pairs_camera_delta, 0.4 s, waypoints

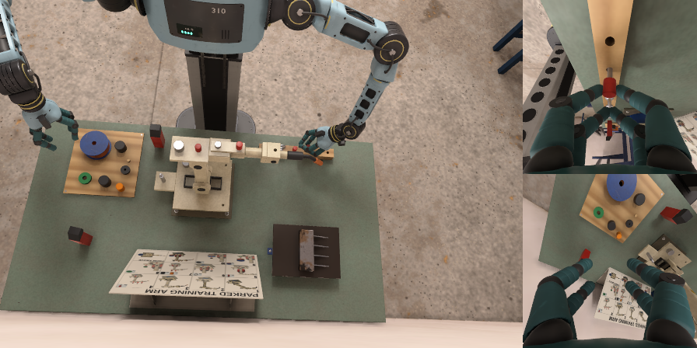R -556 -103 1008, 3 53 85, 84 -48 26, 45, tips 19 -31 131, 19 30 131, -19 30 131, -19 -30 131. L 168 -108 1388, -65 23 72, -3 94 -33, 12, tips 19 13 130, 19 -15 130, -19 -5 131, -19 5 131. Base. Camera 1325, 11 -33 -94

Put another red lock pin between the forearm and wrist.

R: grip=+1 thumb thumb_x=+0 thumb_y=+1 thumb_z=-1 index index_x=+0 index_y=+0 index_z=+0 middle middle_x=+0 middle_y=+0 middle_z=+0 ring ring_x=+0 ring_y=-1 ring_z=+0 | L: position x=-3 y=-19 z=-150 rotation rx=+0.0 ry=-0.2 rz=+0.1 grip=-12 thumb thumb_x=+0 thumb_y=-13 thumb_z=-6 index index_x=+0 index_y=+21 index_z=-10 middle middle_x=+0 middle_y=+22 middle_z=-13 ring ring_x=+0 ring_y=-23 ring_z=-13 | base forward=+0 left=+0 turn_left=+0.0
